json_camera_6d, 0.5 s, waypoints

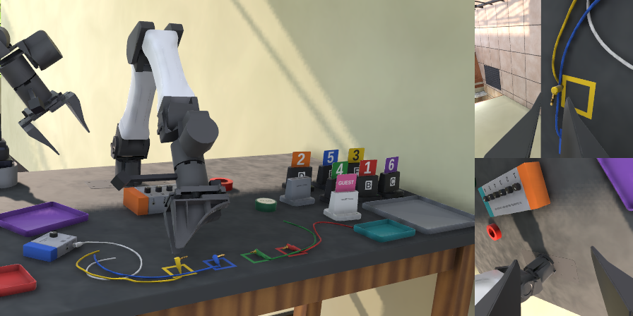R -349 -40 1343, 49 77 42, -76 61 -24, 75. L -101 145 1070, 18 87 -45, -30 49 82, 24. Camera 434, 8 -97 -22
{"right": {"position": [-0.349, -0.040, 1.343], "rotation": [0.434, 0.199, -0.878, -0.757, 0.610, -0.236], "gripper": 0.075}, "left": {"position": [-0.101, 0.145, 1.070], "rotation": [-0.936, 0.012, -0.351, -0.302, 0.486, 0.820], "gripper": 0.024}}

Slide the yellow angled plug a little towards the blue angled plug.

{"right": {"position": [-0.348, -0.040, 1.344], "rotation": [0.422, 0.201, -0.884, -0.760, 0.610, -0.224], "gripper": 0.075}, "left": {"position": [-0.102, 0.171, 1.062], "rotation": [-0.938, 0.009, -0.346, -0.299, 0.481, 0.824], "gripper": 0.013}}
